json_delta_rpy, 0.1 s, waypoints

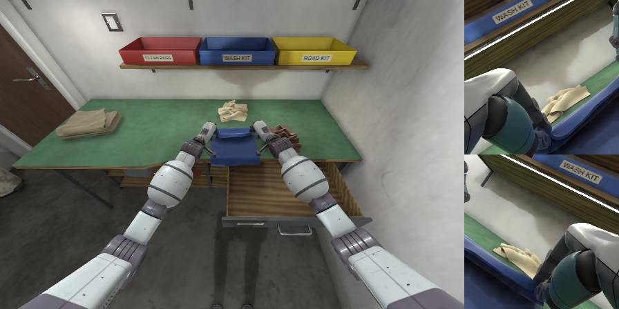R 890 -124 859, 63 23 -74, 70 25 67, 0, tips 19 52 152, 29 68 155, 6 65 153. L 881 99 857, 64 -18 -75, -72 21 -66, 0, tips 20 -47 153, 30 -63 155, 6 -62 154. Base. Head 0 49. Camera 181 0 1464, 66 0 -75, 0 -100 0

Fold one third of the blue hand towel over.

{"right": {"position": {"x": -13.8, "y": -1.6, "z": -13.1}, "rotation": {"roll": 0.0, "pitch": 0.1, "yaw": 0.1}, "grip": 0.01, "thumb": {"thumb_x": 6.3, "thumb_y": 27.8, "thumb_z": -13.1}, "index": {"index_x": 0.1, "index_y": -25.2, "index_z": -11.2}, "middle": {"middle_x": 1.0, "middle_y": -7.7, "middle_z": -3.9}}, "left": {"position": {"x": -14.3, "y": -1.3, "z": -12.4}, "rotation": {"roll": 0.0, "pitch": 0.0, "yaw": 0.3}, "thumb": {"thumb_x": 5.3, "thumb_y": -34.0, "thumb_z": -14.7}, "index": {"index_x": -1.3, "index_y": 24.8, "index_z": -11.7}, "middle": {"middle_x": 0.9, "middle_y": 9.6, "middle_z": -4.9}}, "base": {"forward": 0.9, "left": 0.0, "turn_left": 0.0}, "head": {"pan": 0.5, "tilt": -0.2}}
